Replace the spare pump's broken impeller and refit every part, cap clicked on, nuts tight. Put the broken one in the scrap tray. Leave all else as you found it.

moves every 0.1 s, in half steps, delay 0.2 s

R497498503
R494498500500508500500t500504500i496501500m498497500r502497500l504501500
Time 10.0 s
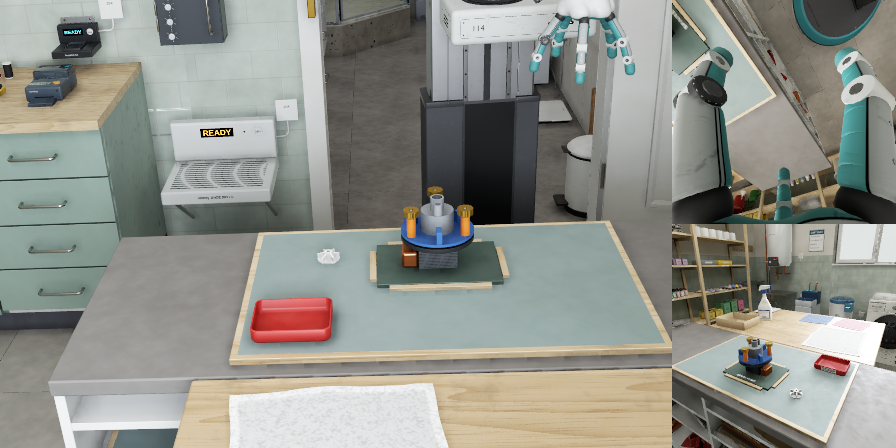C526 R608629679500600500600500503158t500410647i585472647m553573647r447573647l415472647e589513763

R487498498500522500500t500507500i493502500m496494500r504494500l507502500
R478498497499538498500t500510500i491503500m494492500r506492500l509503500
R469498496499552498500t500510500i491503500m494492500r506492500l509503500
R462498494500564500500t500508500i490503500m494492500r506492500l510503500
R459498491500576500500t500506500i490503500m494492500r506492500l510503500
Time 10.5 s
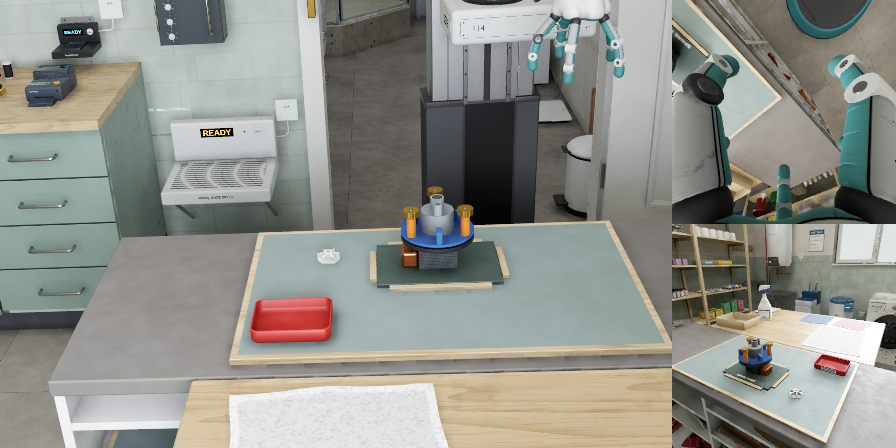C526 R605629678500600500599500483145t500419647i577475647m547565647r453565647l423475647e588513763

R457504492500582500500t500505500i490504500m494491500r506491500l510504500
R457512492500584500500t500506500i490504500m494491500r506491500l510504500
R464524494501584502500t500507500i490504500m494491500r506491500l510504500
R471532495501584502500t500508500i489503500m493491500r507491500l511503500
R480538498498584501500t500508500i489503500m493491500r507491500l511503500
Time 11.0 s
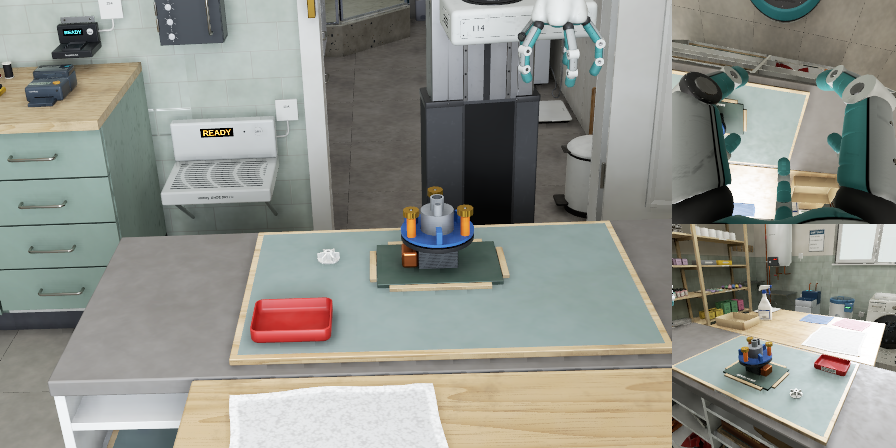C526 R594631675501600500563500422117t500430647i562480647m538552647r462552647l438480647e586513761

R485540501498582501500t500508500i489503500m493491500r507491500l511503500
R490536501500572500500t500508500i489504500m493491500r507491500l511504500
R494530502500560500500t500508500i489504500m493491500r507491500l511504500
R498524501500546500500t500509500i489504500m493490500r507490500l511504500
R499516503500534500500t500510500i489504500m493490500r507490500l511504500
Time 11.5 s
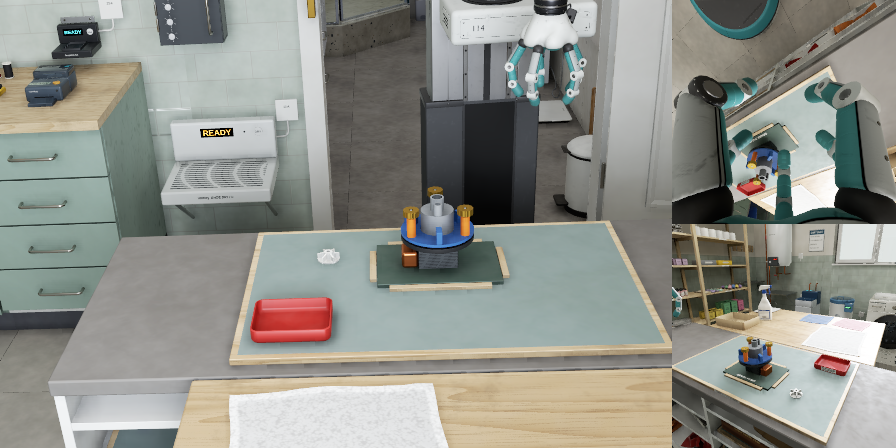C526 R590641674500600500496500400086t500443647i545485647m528539647r472539647l455485647e585516755

R499508503497520499500t500511500i489503500m493490500r507490500l511503500
Rt500511499i489503499m493491499r507491499l511503499
R497498503500502500500t500511499i489503499m493491499r507491499l511504499
Rt500511500i494502500m497495500r503495500l506502500
Rt500511500i495502500m497496500r503496500l505502500
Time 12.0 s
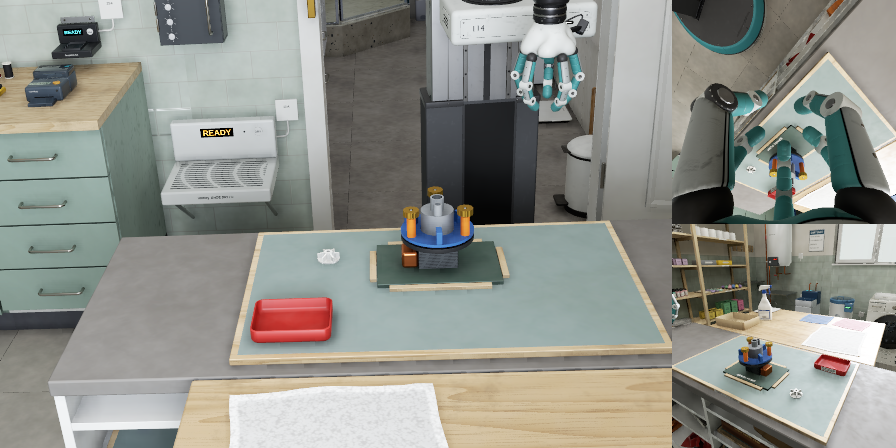C526 R590645674500600499474500403055t500458647i531490647m519526647r481526647l469490647e585517753

Rt500511500i497501500m498497500r502497500l503501500
Rt500504498i493502497m496494497r504494497l507502497
Rt500515493i477508487m486480487r514480487l523507487
R498496505t500502500i500500501m500500501r500500501l500500501
hold
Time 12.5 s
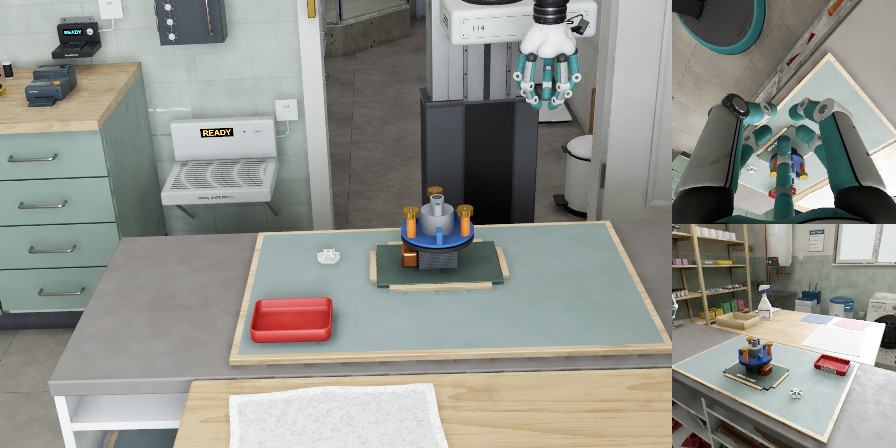C526 R590645674500600500474500404029t500474645i520493645m512517645r488517645l480494645e585517753

R497498503t500497502i504499503m502503503r498503503l496499503
Rt500500502i505499502m503504502r497504502l495499502
Rl497499501
Rt500500501i504499501 B501499500
B504494500
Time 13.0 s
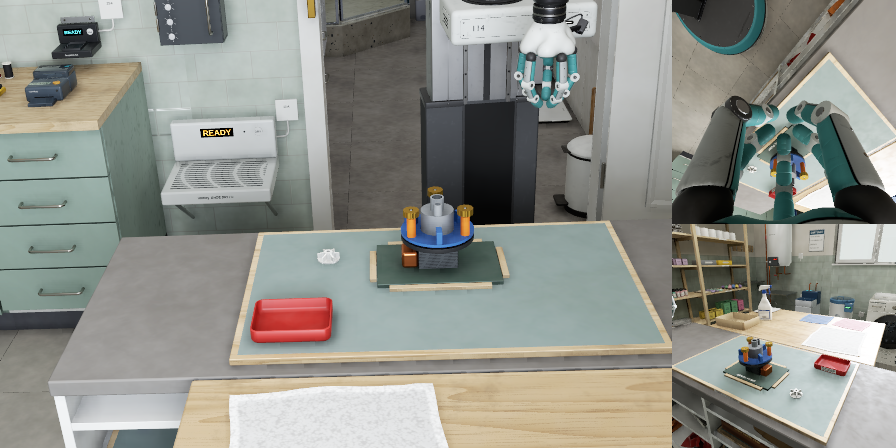C526 R590645675500600500474500404026t500477646i519494646m512516646r488516646l481494646e585517753

B510484500
B517473500
B523463500
B528455500
B532449500
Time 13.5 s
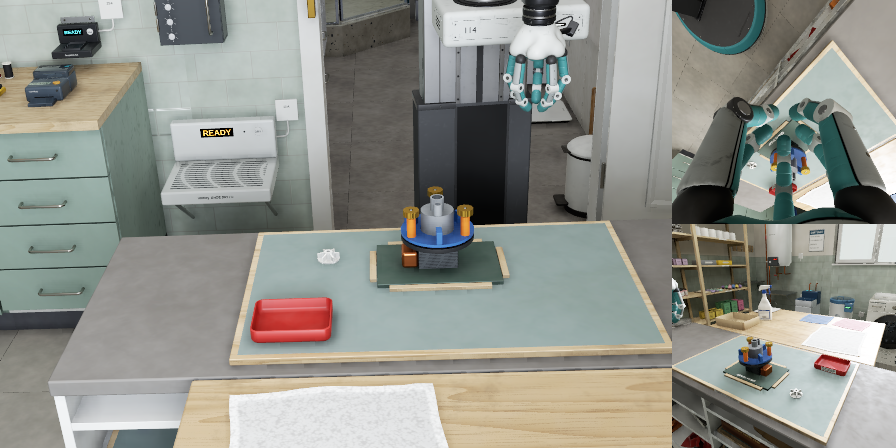C526 R582644670500600500474500403029t500477647i522493647m513518647r487518647l479493647e579517749

B534445500
B534444500
B533446500
B531450500
B528455500
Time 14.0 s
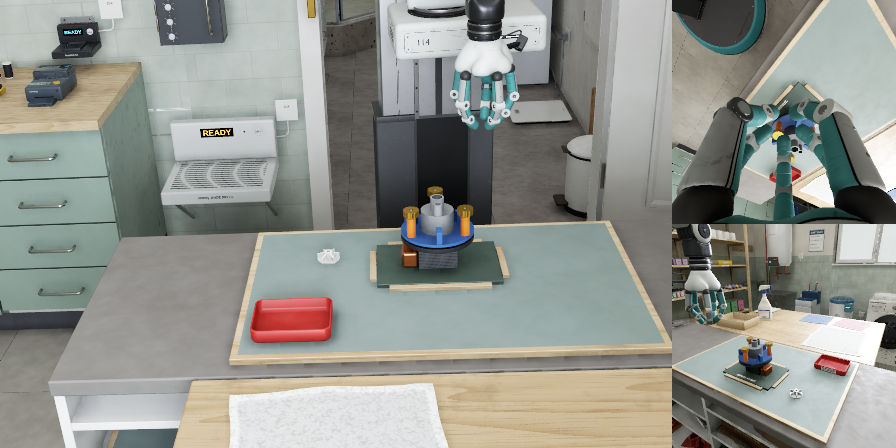C526 R555645651500600500474500404029t500477647i522493646m513518647r487518647l479493647e553517731

B524462500
B518472500
B511483500
hold
hold
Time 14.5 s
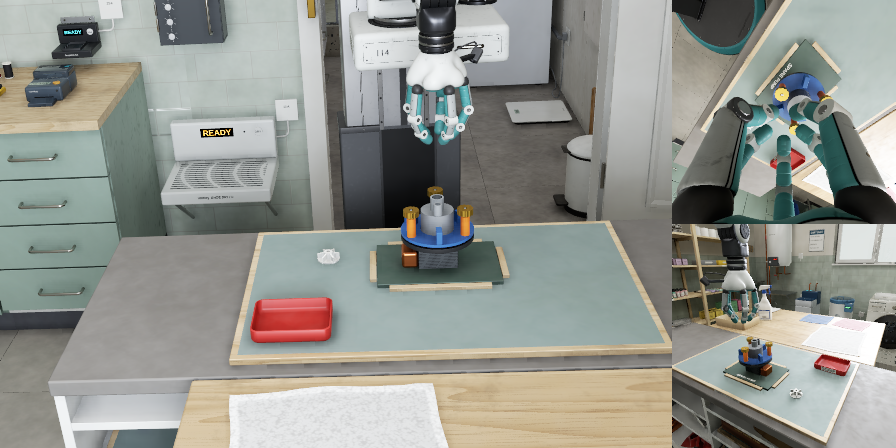C526 R534645637500600500474500404029t500477647i522493646m513518647r487518647l479493647e531517717

hold
hold
hold
hold
hold
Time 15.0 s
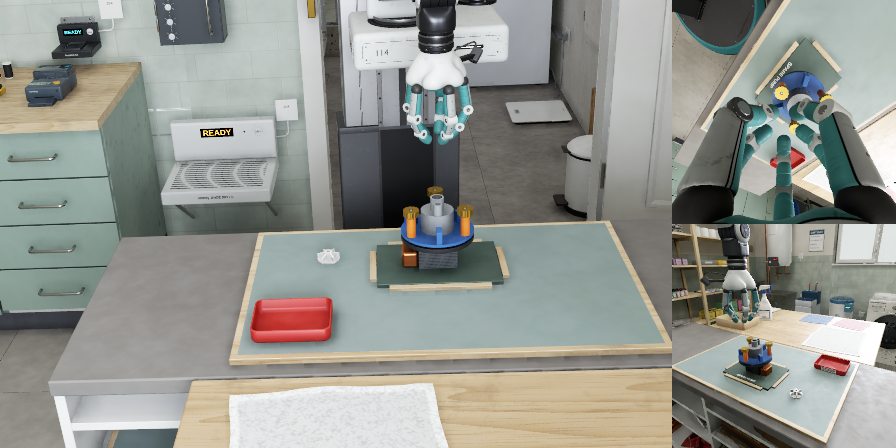C526 R535644637500600500474500403029t500477647i522493646m513518647r487518647l479493647e530517716

hold
hold
hold
R497502503500516500500t500502500i498500500m498498500r502498500l502501500
R498504505500536500500t500505500i495501500m497496500r503496500l505502500
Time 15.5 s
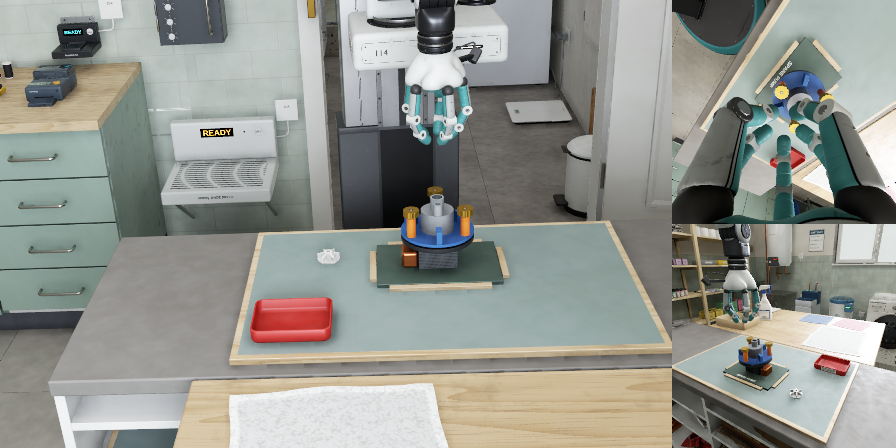C526 R535644637500600500474500404029t500477647i522493646m513518647r487518647l479493647e530517716

R498508507500556500500t500505500m497495500r503495500
R498512507500572500500t500505500i495502500m497495500r503496500l505502500
R498516505500584500500t500503498i495502497m497495497r503495497l505502497
R497518503498592501500t500513493i482506490m488485489r512484489l518506489
R497520503498598501500t500501500i498501500m499500500r501500500l501500500
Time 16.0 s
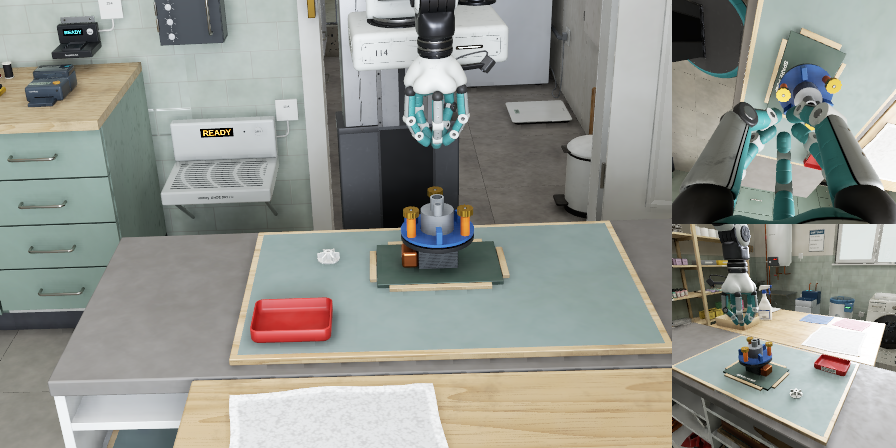C526 R534647638500600500434500425017t500483647i517494647m510513647r490513647l484495647e530517715

R499520504499600498500t500505498i493503496m495493496r505493496l508502496
R499518503499598498500t500499501i501500500m499499500r501499500l500501500
R497518503500598500500t500498502i503499502m502503502r498503502l497499502
R497518503500598500500t500499501i501500501m500501500r500501500l499500501
R499520503500598500500t500499501i502500502m502503501r498503501l497499502
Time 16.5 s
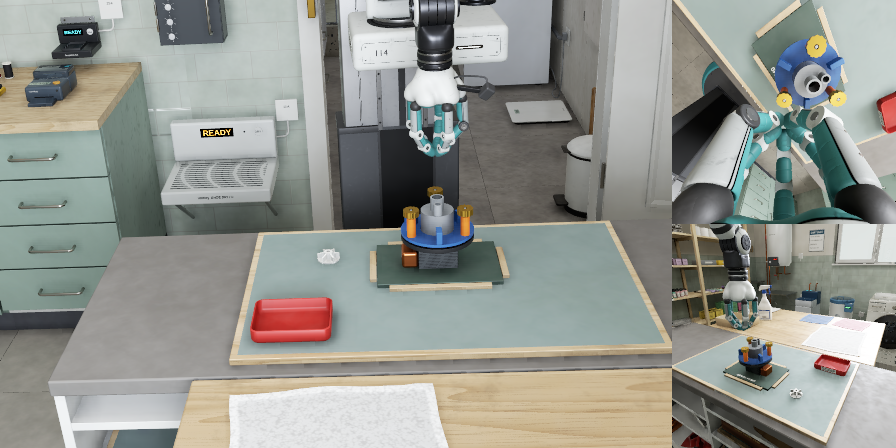C526 R534652638500600500400500496006t500488645i511496644m506508644r494509644l490496644e530519712

R499518503500596500500m501502501l498500501
R499518503498594501500
R497514503498582501500
R497512503500566500500
R499508503500552500500
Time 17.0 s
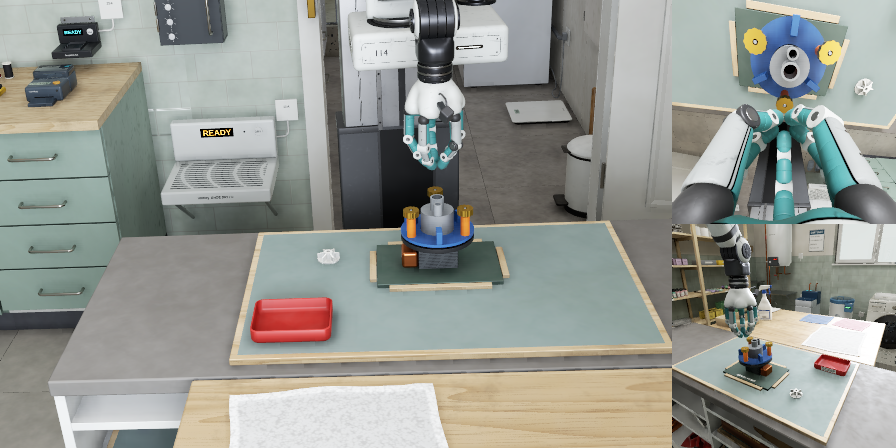C526 R534658639500600500440500580014t500485647i514495646m509512646r491512646l486496646e530521709

R498506501500540500500
R499504503500522500500
R499500503500508500500
R499498503
hold
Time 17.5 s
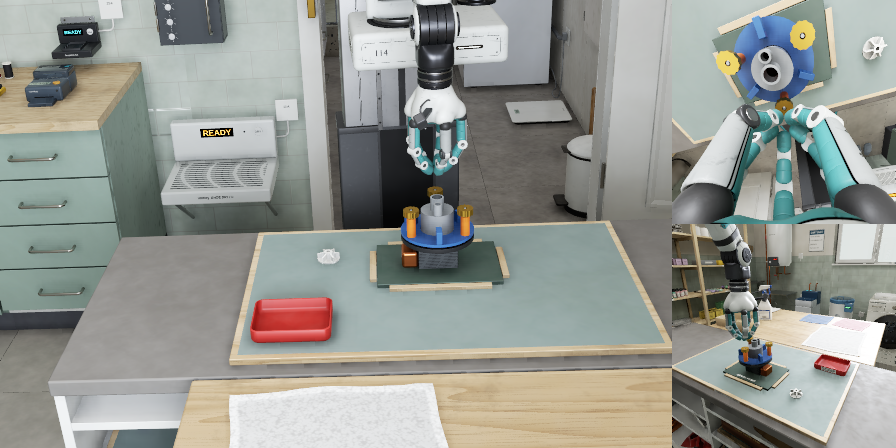C526 R534660639500600500473500596014t500485647i514495646m509512646r491512646l486496646e530522707

R498500501
R496514501
R496528501
R496534501
R498532501
R499530503
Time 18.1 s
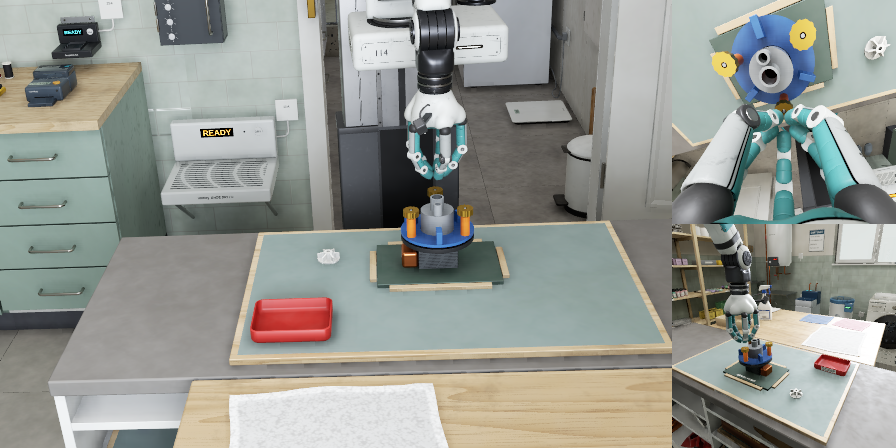C526 R534663639500600500473499596014t500485647i514495646m509512646r491512646l486496646e530523705

R499524503497494499500
R497514503497456499500
R497512503500416500500r500500501
R499512503501396502500i501499501m501500501l499500501
R499512503500390500500
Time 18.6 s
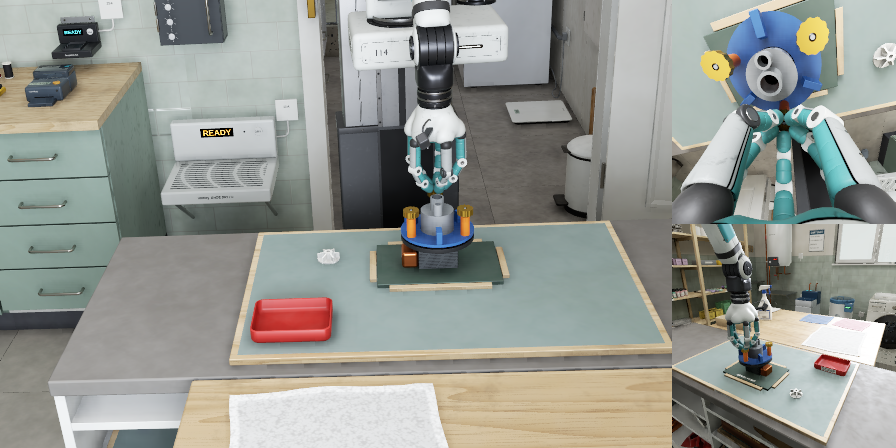C526 R534669638500600499461501592013t500485647i514496646m508512646r491512646l486495646e530526701

R497512503502390499500m502500501
R497512503502390499500m502501501
R499512503500390500500r501501501
R499512503500390500500i502499501
R498512501500390500500
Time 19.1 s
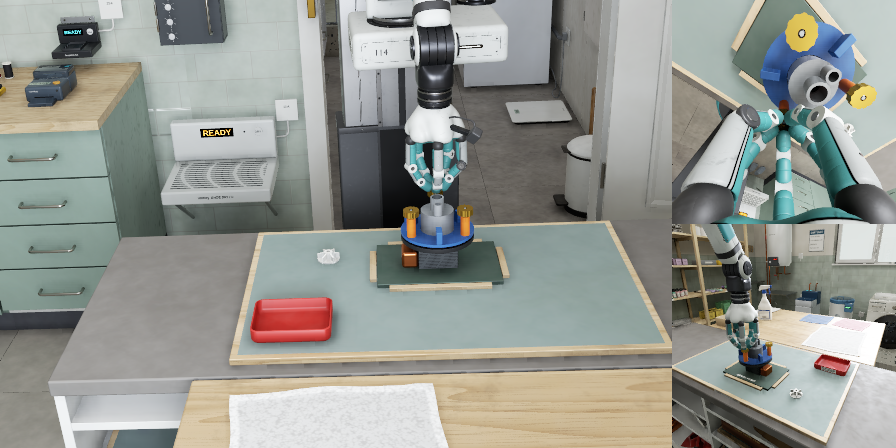C526 R534669638500600500402500520013t500485647i514496646m508511646r491511646l486495646e530526701

R498512501502390499500m503502502l498501502
R498512501502390499500i502499502r501502502
R499512503500390500500
R499512503499392498500
R499514503500392500500r500503501
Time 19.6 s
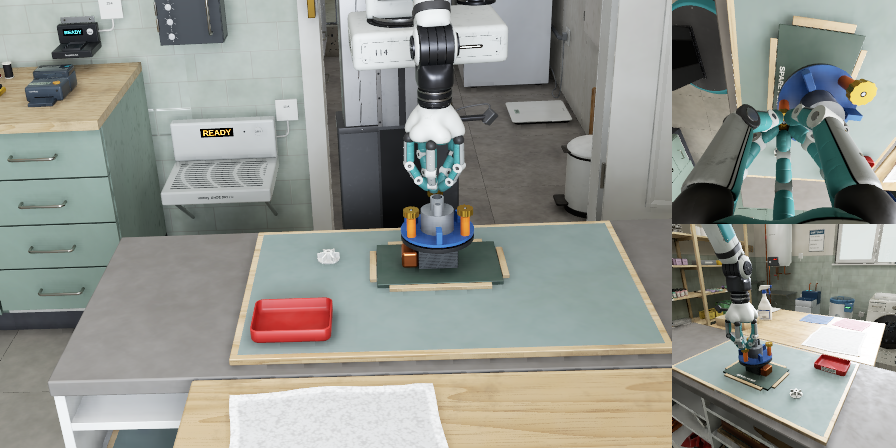C526 R534669639500600500430500428012t500485647i514495646m508511646r491511646l487495646e530526701

R499514503502390499500l497501501
R499514503502390499500i502500501r500504501l496502501
R499514503502390499500m502503501
R499514503500390500500
R499514503500390500500r500504501
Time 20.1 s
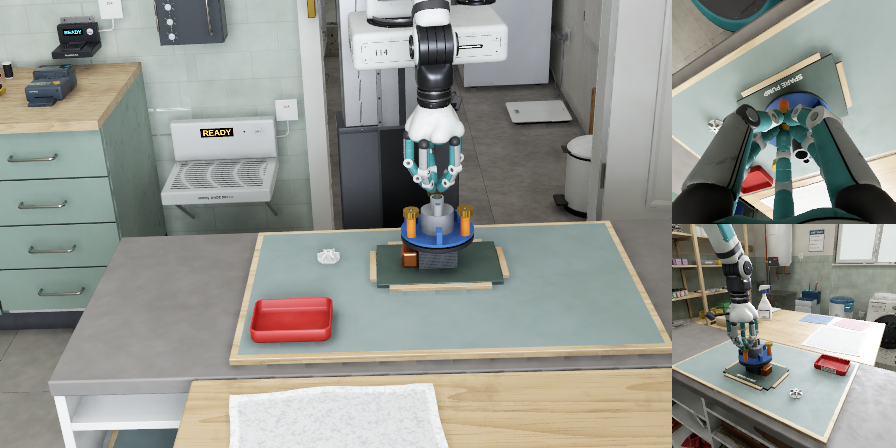C526 R534669638500600500522500402013t500485647i514495647m509511647r491511647l487495646e530526701

R499514503501390502500i503500502m502503502l496502502
R499512503501390502500
R499512503500390500500r500504502
R499514503500392500500
R499514503500392500500i503499502l495502502
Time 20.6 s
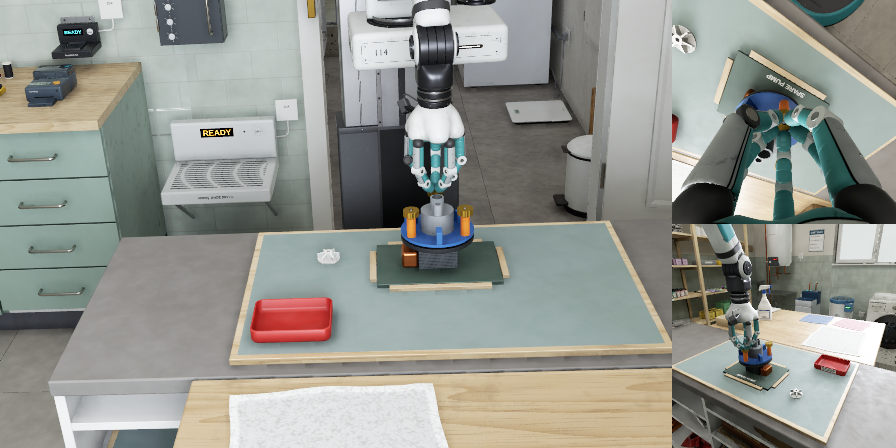C526 R534669639500600500594500466014t500485647i514496646m509512646r491512646l487495646e530526701

R499514503501390502500
R499514503501390502500l495501502
R499514503500390500500
R499514503500390500500i503498502
R499514503500390500500r499504502l495500502
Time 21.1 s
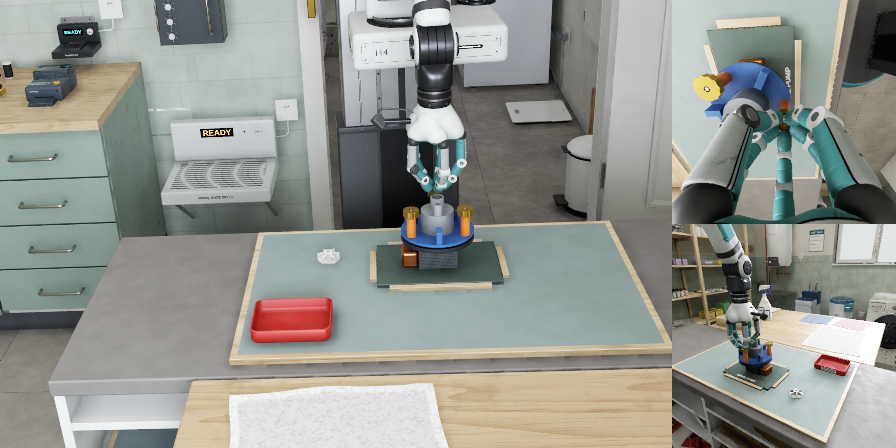C526 R534669638500600500580500560014t500485647i514496647m509512646r492512646l486496646e530526701

R499506503500418500500i504498502
R497496503500462500500l495499502
R497492503500518500500r498503502l499499501
R497492503500568500500i501499500m501500501r499500500l503499499
R499494503500598500500i498500499m499498499r500497499
